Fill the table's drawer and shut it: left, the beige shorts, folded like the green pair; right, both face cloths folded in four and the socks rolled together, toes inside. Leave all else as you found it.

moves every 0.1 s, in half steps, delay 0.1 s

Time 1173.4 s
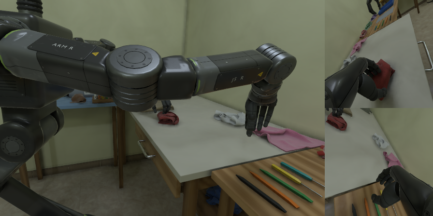C515 R565546380500600500542500591037t515521624i521573625m504573625r488573622l472575609e485506334 L496567494507600495421508560047t515484624i521423625m504422625r487422621l473420609e411486539

L504472495506478511500e511488496
L509468491505474509500e511490496
L511466490505474509500e516492494
L517462488505472509500e520496494
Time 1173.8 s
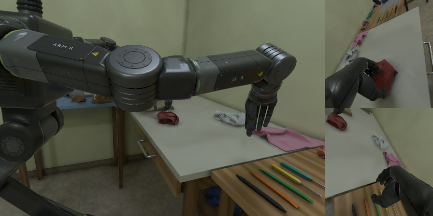C515 R565546380500600500542500591037t515521624i521573625m504573625r488573622l472575609e485506334 L497562494498600501413498548047t515484624i521423625m504422625r487422621l473420609e413483539

L520460485503472508500e520494494
L523460479505474509500e531494490
L523460479505476509500e538486484
L516472485502484505500
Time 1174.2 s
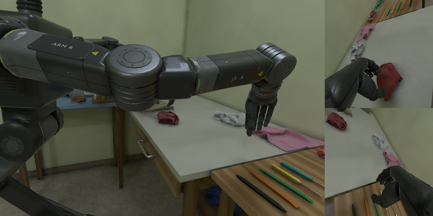C515 R565546380500600500542500591037t515521624i521573625m504573625r488573622l472575609e485506335 L501554491491600503405491531047t515484624i521423625m504422625r487422621l473420609e418482537

hold
hold
hold
hold
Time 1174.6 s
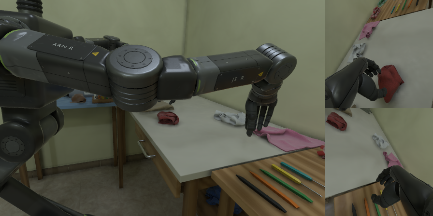C515 R565546380500600500542500591037t515521624i521573625m504573625r488573622l472575609e485506334 L503552490490599503404489526047t515484624i521423625m504422625r487422621l473420609e421480536

hold
B504505503
B512512507
B521522513
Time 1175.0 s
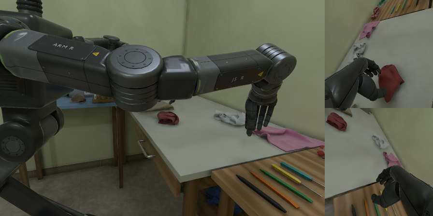C515 R566546381500600501542500591037t515521624i521573625m504573625r488573622l472575609e485506335 L503551491490599503404490526047t515484624i521423625m504422625r487422621l473420609e421480536

B528531518
B534538523
B540544526
B543548528
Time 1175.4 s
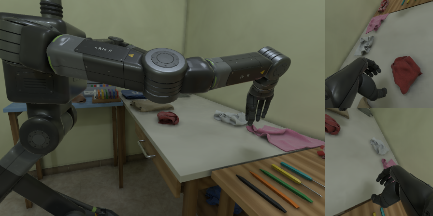C515 R578546407500600500537500593037t515521624i521573625m504573625r488573622l472575609e498506353 L509552512490599502403489520047t515484624i521423625m504422625r487422621l473420609e423480551

B544550529
B544550530
B544549529
B540545526
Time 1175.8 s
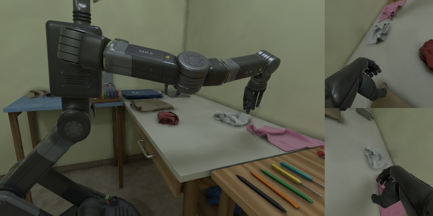C515 R592546445500600500529500596037t515521624i521573625m504573625r488573622l472575609e517506385 L515552545490599501401490512047t515484624i521423625m504422625r487422621l473420609e426480576

B536540524
B529532520
B523525515
B515516509
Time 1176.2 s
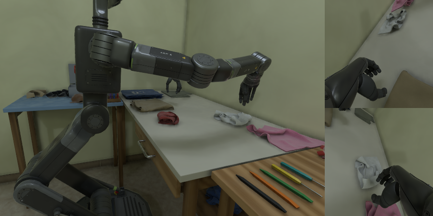C515 R601546476500600500522500598037t515521624i521573625m504573625r488573622l472575609e531506412 L517552570490599500401490505047t515484624i521423625m504422625r487422621l473420609e426480596

hold
hold
hold
hold
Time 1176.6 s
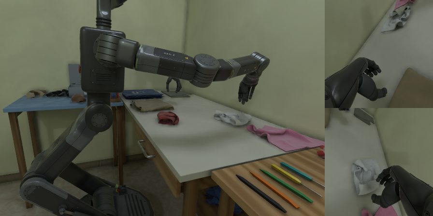C515 R602546480500600500521500598037t515521624i521573625m504573625r488573622l472575609e534506418 L517552574490599500401490504047t515484624i521423625m504422625r487422621l473420609e427480601

hold
hold
hold
hold
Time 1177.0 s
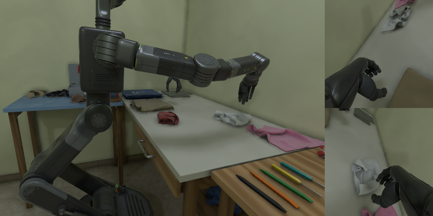C515 R602546481500600500521500598037t515521624i521573625m504573625r488573622l472575609e534506419 L517552574489599500401489504047t515484624i521423625m504422625r487422621l473420609e427480601

hold
hold
hold
B501500495
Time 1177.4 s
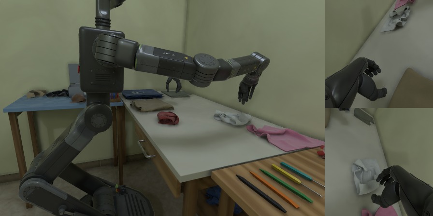C515 R602546481500600500521500598037t515521624i521573625m504573625r488573622l472575609e534506419 L517552574490599500401490504047t515484624i521423625m504422625r487422621l473420609e427480601

B504500481
B509499463
B512498449
B512498448
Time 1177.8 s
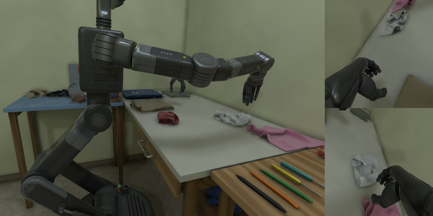C515 R605545469500600500528500596037t515521624i521573625m504573625r488573622l472575609e533506414 L527552568490599501401490512047t515484624i521423625m504422625r487422621l473420609e436480601

B510499455
B506500473
hold
hold
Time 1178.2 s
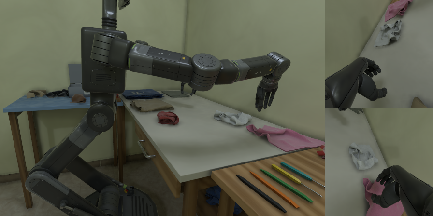C515 R609546450500600500538500592037t515521624i521573625m504573625r488573622l472575609e529506402 L542552557489599502403489522047t515484624i521423625m504422625r487422621l473420609e456480600

hold
hold
hold
hold
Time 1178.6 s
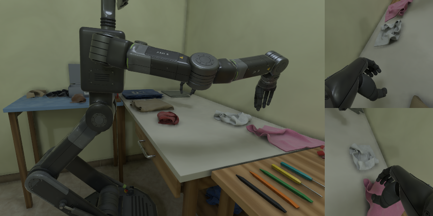C515 R608546451500600500538500592037t515521624i521573625m504573625r488573622l472575609e529506402 L540552558490599502403490522047t515484624i521423625m504422625r487422621l473420609e456480600

hold
hold
hold
hold
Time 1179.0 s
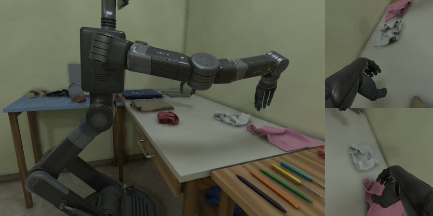C515 R608546451500600500538500592037t515521624i521573625m504573625r488573622l472575609e529506402 L541552558490599502403490522047t515484624i521423625m504422625r487422621l473420609e456480600

hold
R498496499 L499496497
Re503506499 Le499508502
R496494498e505512494 Le497514503
Re506518492 Le497522503
Re509520491 L498492499e496524505
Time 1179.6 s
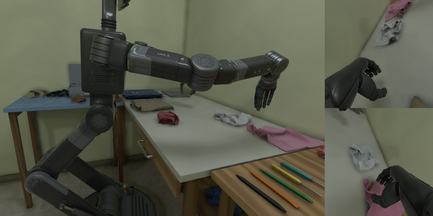C515 R608546451500600500538500592037t515521624i521573625m504573625r488573622l472575609e530507401 L540552558490599502403489522047t515484624i521423625m504422625r487422621l473420609e456482601

R499496497e509526491 Le496528505
Re511528490 Le498534505
Re511528490 Le498536505
Re514530489 Le500540504
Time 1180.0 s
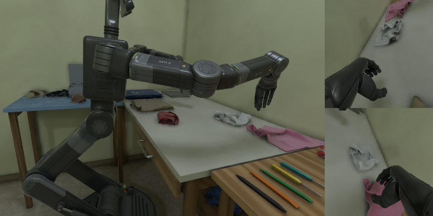C515 R608545451500600500538500592037t515521624i521573625m504573625r488573622l472575609e531512399 L540552558490599502403490522047t515484624i521423625m504422625r487422621l473420609e455487602

Re513532491 Le500540504
Re515532491 Le502540505
Re514528493 Le503538503
R496498498e514528493 L499498497e505538504
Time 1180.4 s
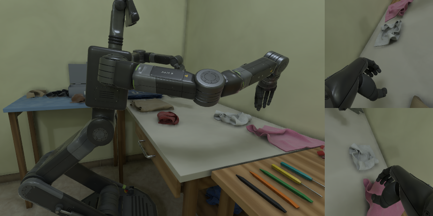C515 R608545451500600500538500592037t515521624i521573625m504573625r488573622l472575609e534519397 L541552558490599502403490522047t515484624i521423625m504422625r487422621l473420609e454496603

Re512524497 L499498497e505534502
R498500499e512522499 Le505528502
Re509516500 L498498499e505522502
R499502497 L498500499e506518501
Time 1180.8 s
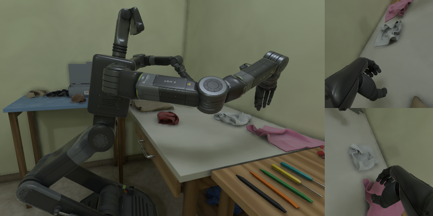C515 R608545451500600500538500592037t515521624i521573625m504573625r488573622l472575609e537524395 L541552558490599502403490522047t515484624i521423625m504422625r487422621l473420609e455503604

L499500497
R496500498
hold
hold
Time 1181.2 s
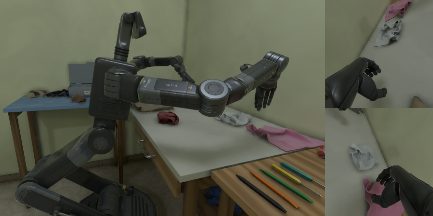C515 R608545451500600500538500592037t515521624i521573625m504573625r488573622l472575609e538526395 L541552558490599502403490522047t515484624i521423625m504422625r487422621l473420609e455506604

hold
hold
R482498501505498498500t500502500i500497500m500498500r500498500l500498500 L524498496500490500500t500495500i500504500m500504500r500504500l500503500
R463496503508496497500t500507499i500498500m500499500 L547498493501480498500r500505500l500504500
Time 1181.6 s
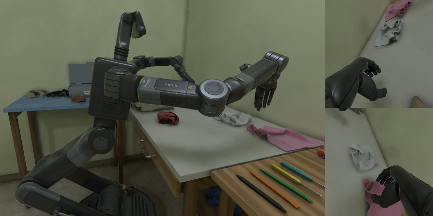C515 R608546451500600500538500592037t515521624i521573625m504573625r488573622l472575609e538526395 L541552558490599502403490522047t515484624i521423625m504422625r487422621l473420609e455505604

R457498502511496496500t500502500i500500501 L562498489501476498500t500495500i500504500m500504500r500505500l500504500
R458496505511496496500t500504500i500499500m500499500 L563500487501476498500t500496500i500504500m500504500r500504500l500504500
R458496505511496496500t501511498i500494499m500497500 L560500488501474498500t500493499m500501500l500504500
R458496505510496498500t500501500i500498500m500500501 L560500488499474497500t500499500i500501500m500501500l500501500e561478468
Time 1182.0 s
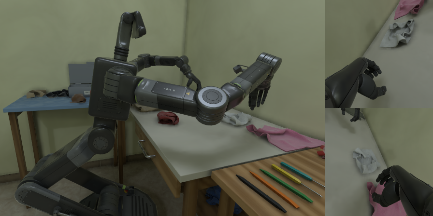C515 R600545452503600507536493593032t515525624i521572626m504571625r488571622l472573609e535532387 L552552556490599501401490507036t515478624i521428625m504427625r487428622l472425609e466502600

R462496502510496498500t499495501i500501501m500500501 L560500488499476497500t500494499i500503500m500502500l500501500e557478467
R464494501512496497500m500501500 L559500485501476498500t501485496i500508498m500505499
R466496502512496497500i500501500 L559502485501476498500t500499500i501500500m500500501
R468494503511496496500 L560500483502476496500t500507502i500497501m500499501
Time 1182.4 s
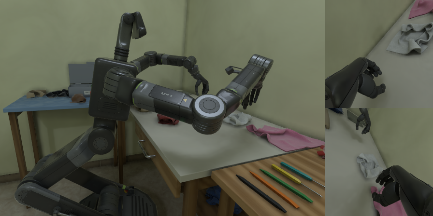C515 R593545454505599514533485593031t515525624i521570626m504571626r488571622l472573609e532537381 L565553554491600499401490489023t515470623i521433625m504430625r487429622l472427609e478498594

R469496501510496498500 L560504483502476496500t499510502
R469496501510496498500 L558504483501474498500
R472496498511496496500 L558504483501474498500t500502500
R472496498511496496500 L562504480501476498500e556496444
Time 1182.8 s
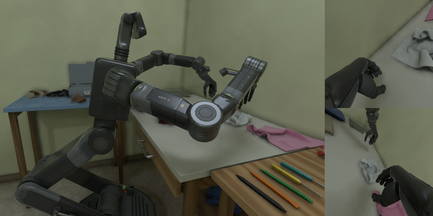C515 R586544454507597522530477593032t515523625i521570625m504571625r488571622l472573609e529541376 L578554551492600498405492471032t515476624i521430626m504429626r487429622l472427609e490496585

R473496497510498498500 L565510477501482498500e559502437
R475494497508498497500 L568514476502486496500
R475496497507498499500 L572524471502488496500
R477494498507496499500 L575526470502490496500
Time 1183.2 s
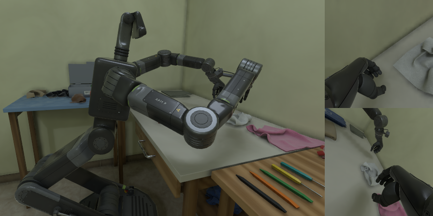C515 R581543454509596528527470592032t515523625i521570625m504571625r488571622l472573609e525544372 L592556546493600497409493458033t515477624i521430626m504429626r487429622l472427609e502497573

R477494498507496499500 L571532469502490496500
R479496497507498499500 L565536473502490496500
R484496497507498499500e487504485 L549536478502490496500
R486496498505498498500 L533532484502490496500
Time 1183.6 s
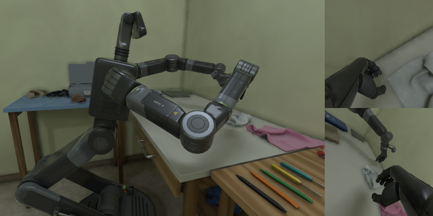C515 R577543453509594533525466590032t515523625i521570625m504571625r488571622l472573609e522546369 L608563540495600498413494451033t515477624i521430626m504429626r487429622l472427609e514505557

R489498500503498497500 L517528492
R491498500 L508528497499496497500
R493498501 L502526501
R493496501 L500526500
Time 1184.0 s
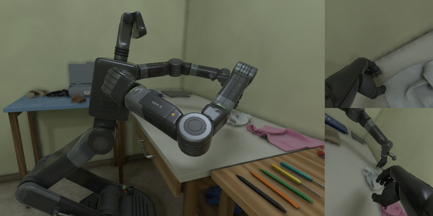C515 R575542453510593536524463590032t515523625i521570625m504571625r488571622l472573609e520546367 L613569538496600498415495447033t515477624i521430626m504429626r487429622l472427609e517511550

L498526499
R496498500 L498522499
L497512501
L497504501
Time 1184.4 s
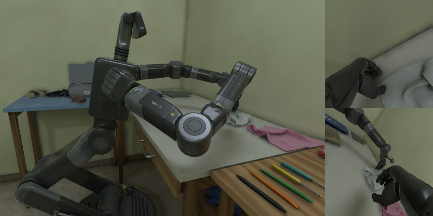C515 R575542453510593536524463590032t515523625i521570625m504571625r488571622l472573609e520546366 L613575538496600497415496447033t515477624i521430626m504429626r487429622l472427609e518514549

hold
L497498501
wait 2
R497498503
L497496503e501496494
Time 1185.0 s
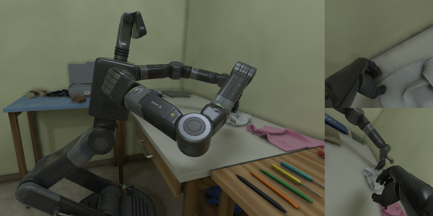C515 R575542453510593536524463590032t515523625i521570625m504571625r488571622l472573609e520546366 L613576538496600497415496447033t515477624i521430626m504429626r487429622l472427609e518514549

hold
L497496503
hold
hold
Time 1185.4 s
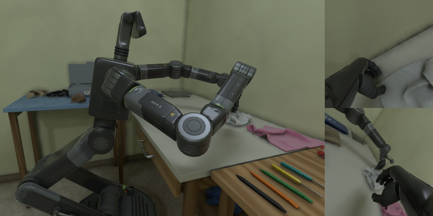C515 R574542453510593536524463590032t515523625i521570625m504571625r488571622l472573609e520546366 L613576538496600497415496447033t515477624i521430626m504429626r487429622l472427609e518513549

L497500501
L497504501
L497508501
L497510501
L497508501
